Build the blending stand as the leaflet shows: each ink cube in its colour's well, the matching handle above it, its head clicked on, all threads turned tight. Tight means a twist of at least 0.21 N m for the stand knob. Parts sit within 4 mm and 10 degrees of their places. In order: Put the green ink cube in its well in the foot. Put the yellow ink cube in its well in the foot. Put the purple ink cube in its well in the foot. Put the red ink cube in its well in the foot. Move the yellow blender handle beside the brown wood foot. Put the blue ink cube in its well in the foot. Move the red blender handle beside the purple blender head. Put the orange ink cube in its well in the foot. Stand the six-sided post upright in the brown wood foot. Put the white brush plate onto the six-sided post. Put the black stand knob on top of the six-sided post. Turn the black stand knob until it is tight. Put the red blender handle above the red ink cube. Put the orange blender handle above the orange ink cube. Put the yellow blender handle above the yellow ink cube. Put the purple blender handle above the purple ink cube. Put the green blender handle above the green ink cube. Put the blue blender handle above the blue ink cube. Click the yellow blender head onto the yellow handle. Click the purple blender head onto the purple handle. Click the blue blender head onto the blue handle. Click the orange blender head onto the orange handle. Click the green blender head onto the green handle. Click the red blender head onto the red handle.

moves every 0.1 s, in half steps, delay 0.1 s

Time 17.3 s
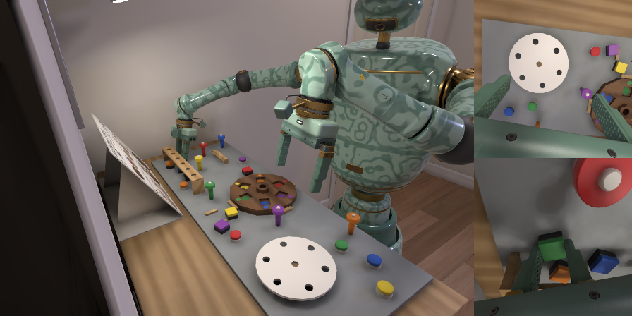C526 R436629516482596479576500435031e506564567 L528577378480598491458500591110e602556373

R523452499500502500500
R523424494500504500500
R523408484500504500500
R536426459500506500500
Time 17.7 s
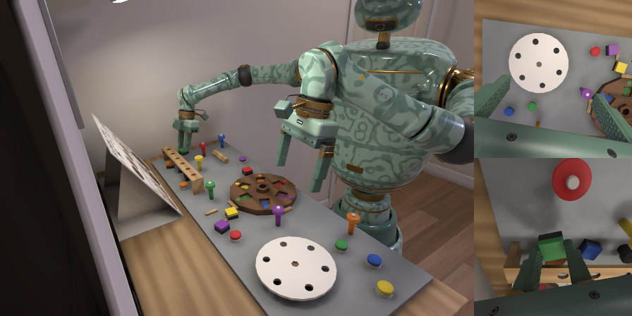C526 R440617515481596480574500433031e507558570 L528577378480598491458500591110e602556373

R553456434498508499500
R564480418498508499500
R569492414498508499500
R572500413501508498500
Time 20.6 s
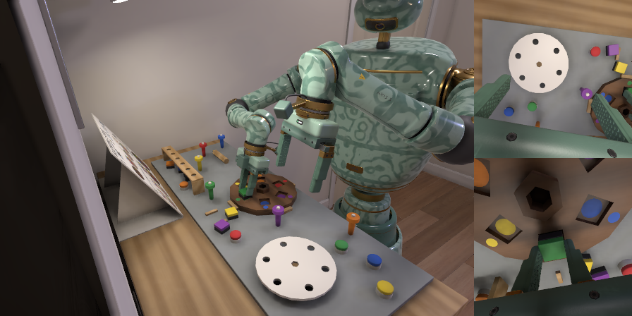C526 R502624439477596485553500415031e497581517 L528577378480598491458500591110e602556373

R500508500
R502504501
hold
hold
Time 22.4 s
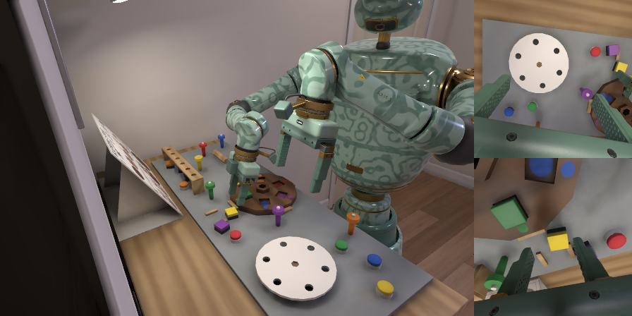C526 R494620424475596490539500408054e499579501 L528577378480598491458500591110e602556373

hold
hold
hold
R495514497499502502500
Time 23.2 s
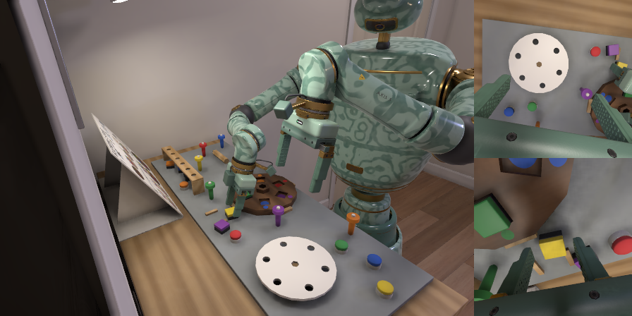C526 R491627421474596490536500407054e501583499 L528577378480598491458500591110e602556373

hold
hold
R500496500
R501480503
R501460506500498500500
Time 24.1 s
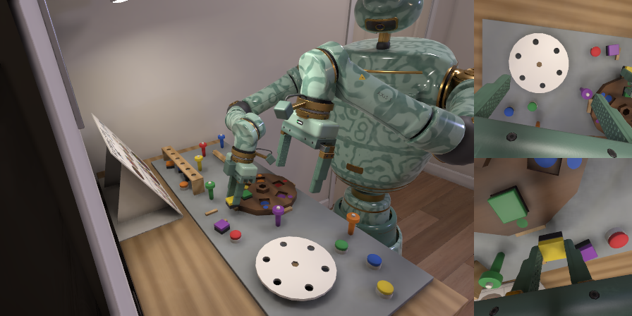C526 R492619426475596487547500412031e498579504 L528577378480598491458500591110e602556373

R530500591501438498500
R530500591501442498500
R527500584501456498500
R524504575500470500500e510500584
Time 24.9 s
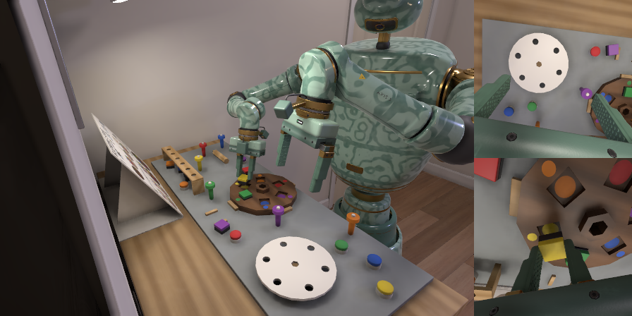C526 R501620455486596476588500452031e498580539 L528577378480598491458500591110e602556373

R502500501
hold
hold
hold
R502506501500502500500
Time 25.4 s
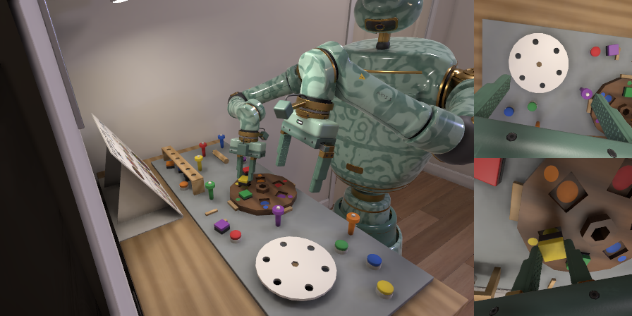C526 R502621456486596475588500452031e499580540 L528577378480598491458500591110e602556373

R501514503
R501516503
R500512500
R500510500
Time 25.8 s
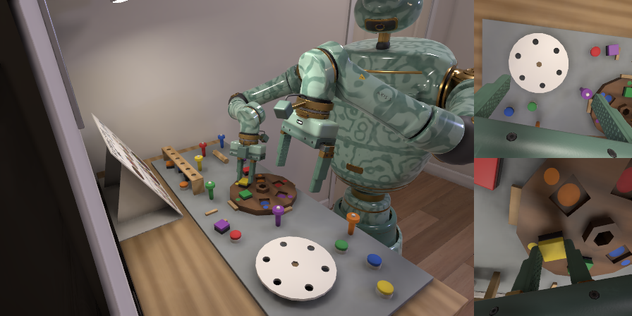C526 R501624456486596476588500452031e499581541 L528577378480598491458500591110e602556373

R502510501
R502506501
hold
hold
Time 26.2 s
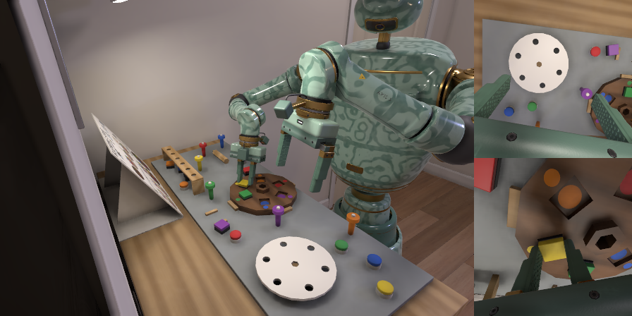C526 R501625456486596476588501452031e500582541 L528577378480598491458500591110e602556373

R500500500
R500498500500500500515
hold
hold
hold
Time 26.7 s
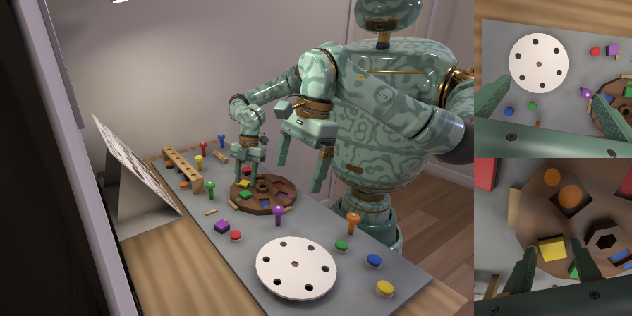C526 R501625456486596476588500452046e499582541 L528577378480598491458500591110e602556373

R502494501
R502472504
R501454498500502500500
R491462464501508498500
R477484424501514498500
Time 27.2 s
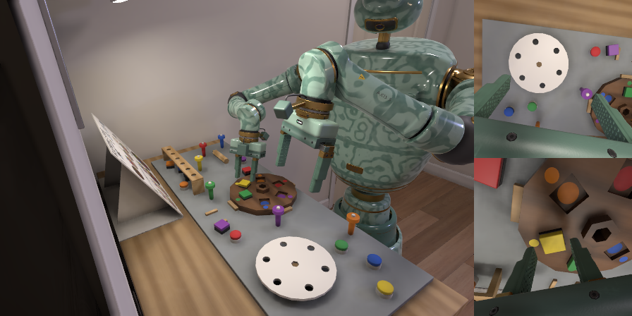C526 R501620456486596476587500451046e498580540 L528577378480598491458500591110e602556373

R469496401500518500500
R468498395500520500500
R468498395499522502500
R466498394499520502500
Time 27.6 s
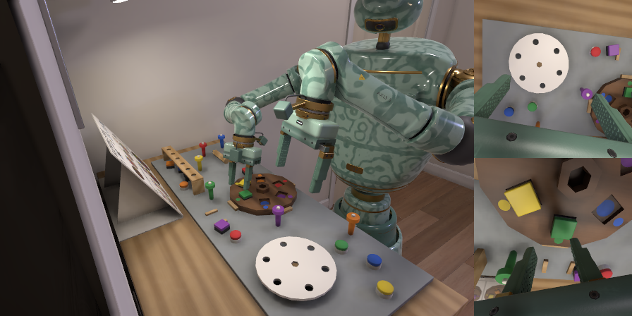C526 R496618437485596478581500441046e497581520 L528577378480598491458500591110e602556373

R468500395499516502500
R469502401499514502500
R474510421499510502500
R481518446
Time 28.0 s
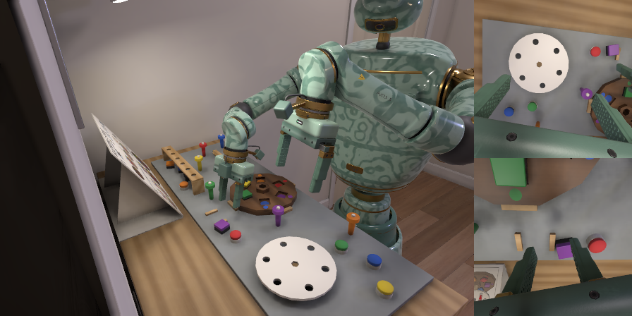C526 R489619415482597481573500431046e501580497 L528577378480598491458500591110e602556373

R489514473498502503500
hold
hold
hold
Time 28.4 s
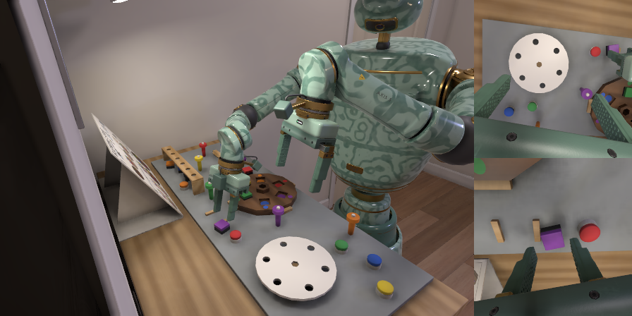C526 R486621408481596481571500429046e504579490 L528577378480598491458500591110e602556373

hold
hold
R497516498498500499508
R495530497
R493534495500498500500
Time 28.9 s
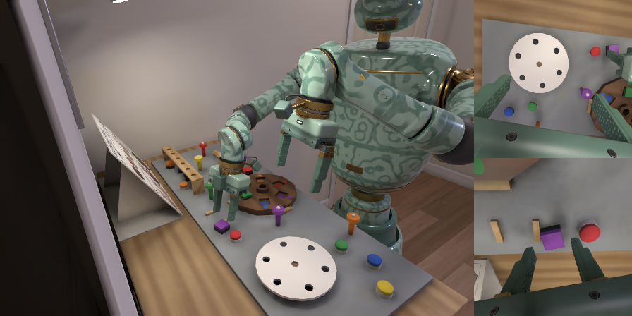C526 R486622408481596480571500429054e504580490 L528577378480598491458500591110e602556373

R493526495
R498520496
R498512499
hold
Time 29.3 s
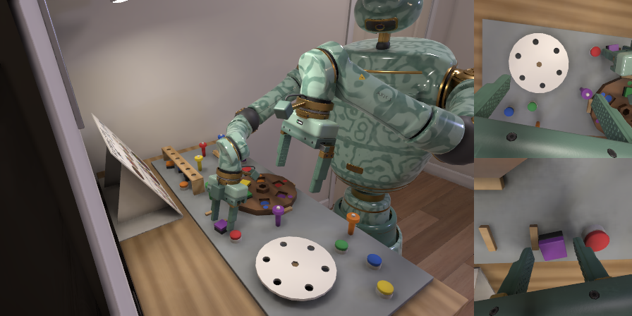C526 R484628407481596480571500430054e506582489 L528577378480598491458500591110e602556373

hold
R502500501500500500466
hold
hold
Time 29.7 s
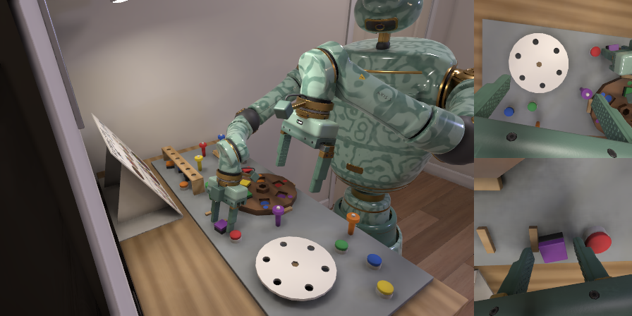C526 R484629407481596480571500430042e506583489 L528577378480598491458500591110e602556373

R500498500
R500494500
R502474501
R508452506
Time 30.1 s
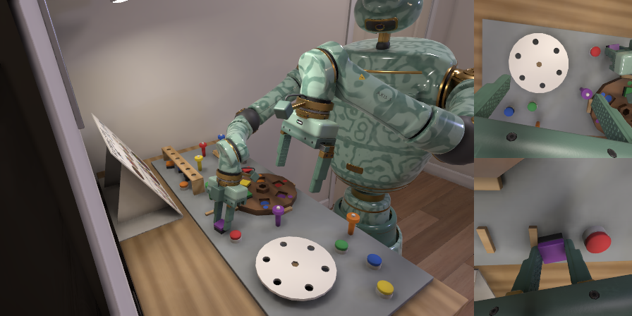C526 R484629406481596480571500430031e506583489 L528577378480598491458500591110e602556373

R531446522500494500500
R553452539500488500500
R575472554501484498500
R586490562501482498500
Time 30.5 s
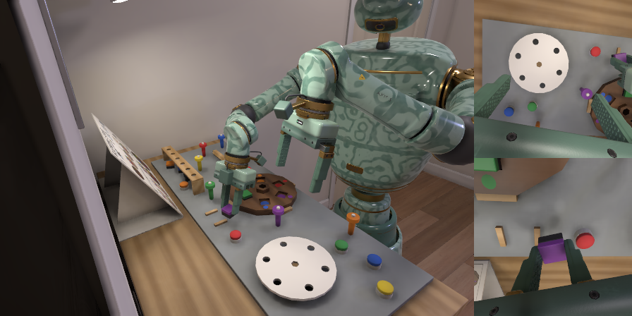C526 R492618412481596478575500434031e502580494 L528577378480598491458500591110e602556373

R590500564501482498500e491516552
R590500564501482498500e494514547
R590500567501484498500
R590500567502486497500
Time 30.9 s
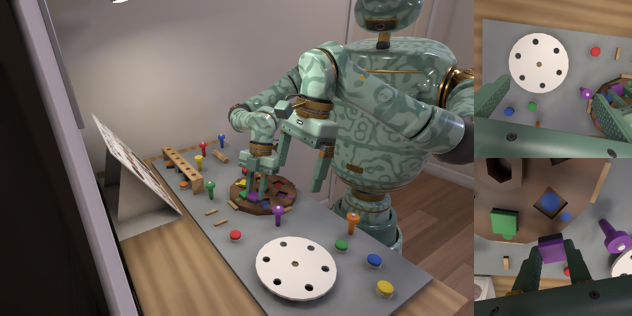C526 R510618425484596476583500444031e500583505 L528577378480598491458500591110e602556373

R588500563502488497500
R578504556503490499500
R558514542
R533524525501496498500
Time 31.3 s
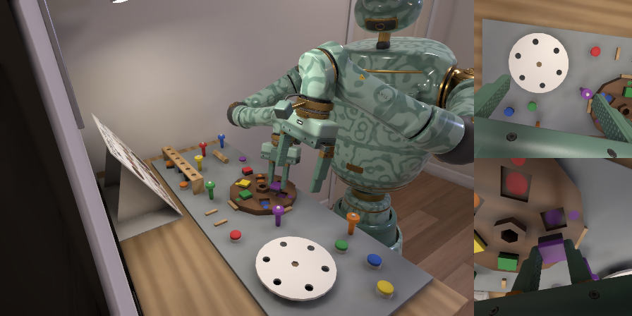C526 R527618438486596475587500451031e498583512 L528577378480598491458500591110e602556373

R516518511
hold
R502500501
hold
hold
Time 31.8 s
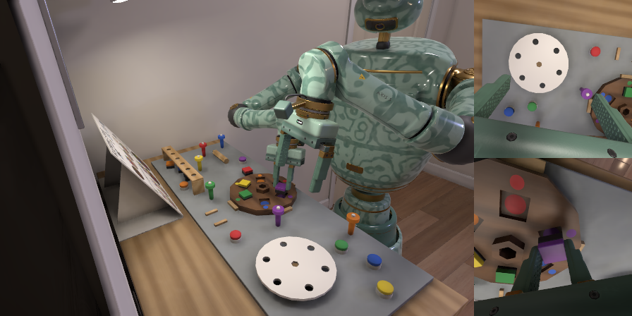C526 R530621440487596475588499452031e499585513 L528577378480598491458500591110e602556373

hold
R502508501
R502516501
R502518501
R502514501e508516503
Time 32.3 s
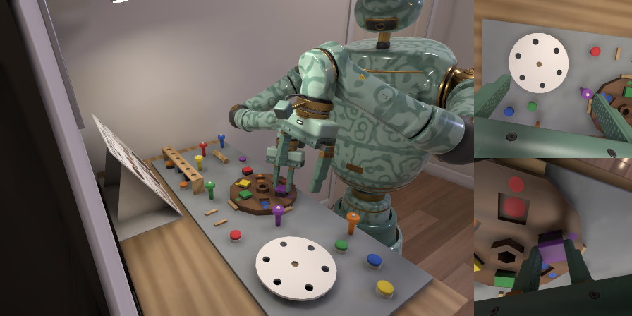C526 R530624440488596476588499452031e500586514 L528577378480598491458500591110e602556373

R500512500e508516503
R500510500
hold
hold
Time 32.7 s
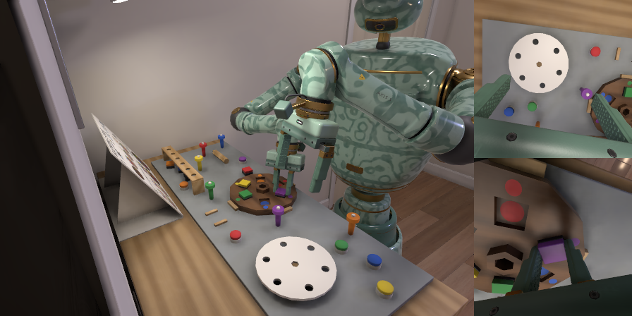C526 R530626440488596476588499452031e501589515 L528577378480598491458500591110e602556373

R500500500
hold
R502500501500500500515
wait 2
R500498500
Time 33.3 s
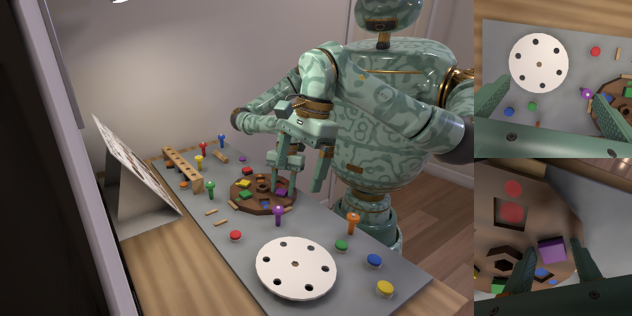C526 R530627440488596475588499452046e501589515 L528577378480598491458500591110e602556373

R500494500
R501476506
R497460515500504500500
R478464543501522496500
R458480568502542489508
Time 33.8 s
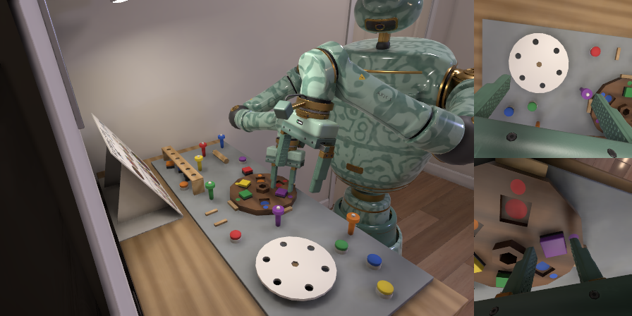C526 R530622441487596475587499451046e499586515 L528577378480598491458500591110e602556373

R456492571504556488500
R464498560504562488500
R473500547505566489500
R477500540505568489500
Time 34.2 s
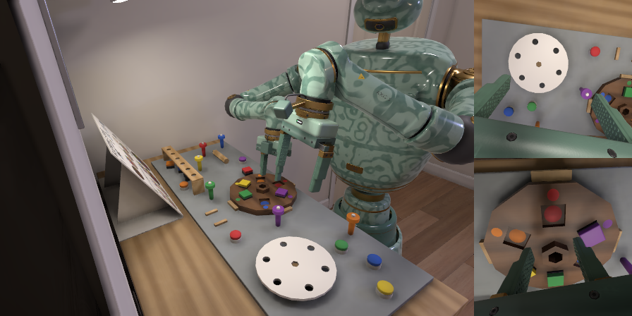C526 R522620455487597482563494423054e496579528 L528577378480598491458500591110e602556373

R477500537504568491500
R480500537504568491500e499484526
R481500535504568491500
R481500535504568491500
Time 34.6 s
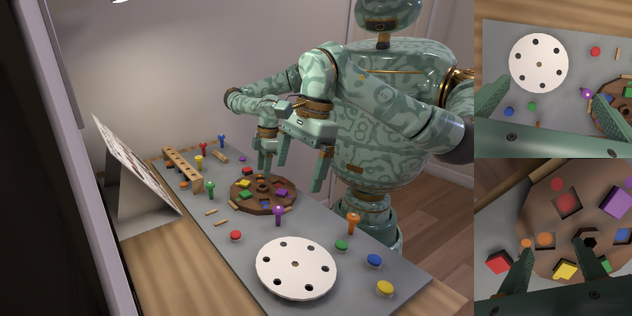C526 R517620463488599491518493402054e495574534 L528577378480598491458500591110e602556373

R480498537505568493500
R480498537505566496500
R478498536506568499500
R478500536506570502500
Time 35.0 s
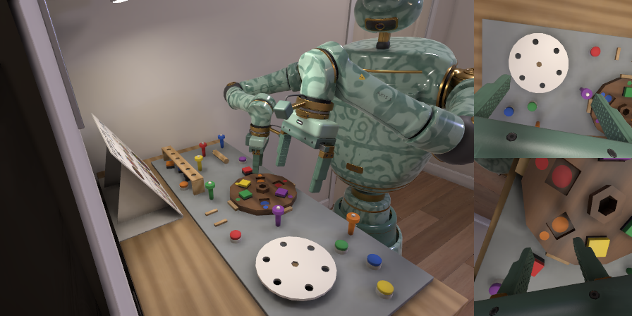C526 R512620471491600499468496405054e495569540 L528577378480598491458500591110e602556373

R480500537506568502500
R480500537506568502500
R480498537507568500500
R482500534507562500500
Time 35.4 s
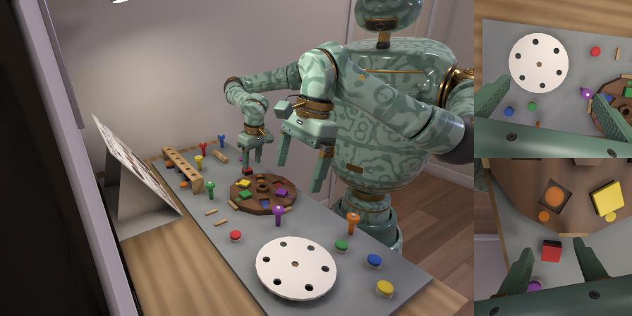C526 R508620478492599507426499433054e495565545 L528577378480598491458500591110e602556373

R486512527504546501500
R493522517503526502500
R496516509502512501500
R499506502
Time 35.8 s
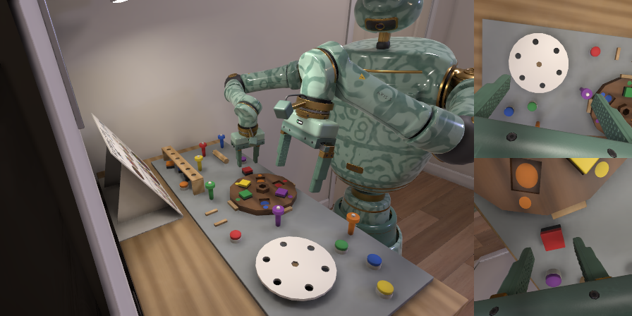C526 R504622484495599513407501463054e496564548 L528577378480598491458500591110e602556373

hold
hold
R503510499500492500500
R503522499499486502500
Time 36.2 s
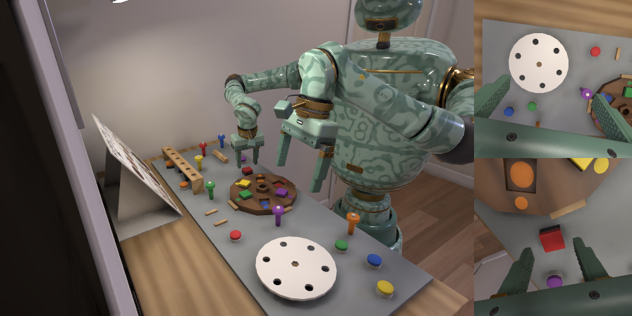C526 R504623484495599513407501464054e496564549 L528577378480598491458500591110e602556373

R502524501
R501518503
R501514503
R500510500
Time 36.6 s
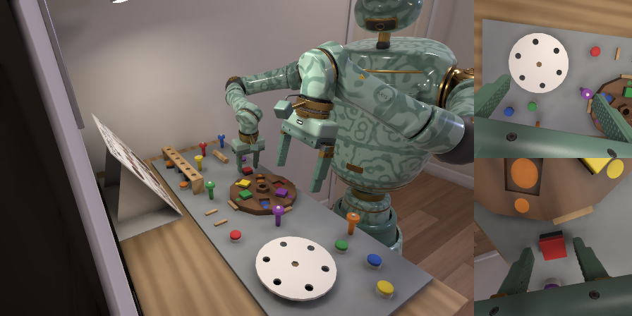C526 R504628484494599512409500459054e497566549 L528577378480598491458500591110e602556373

R500504500
hold
R502498501500500500466
hold
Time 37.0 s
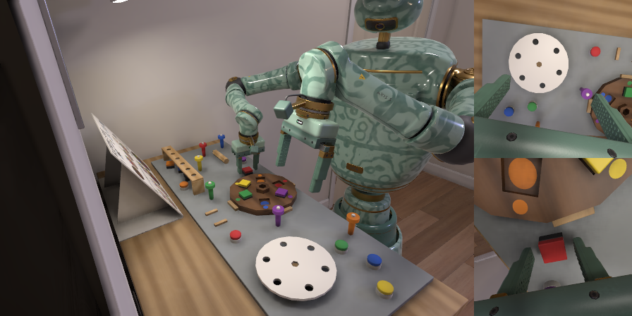C526 R504629484494599512409500459051e497567549 L528577378480598491458500591110e602556373

hold
hold
R500496500
R502480501
R505460496500498500500
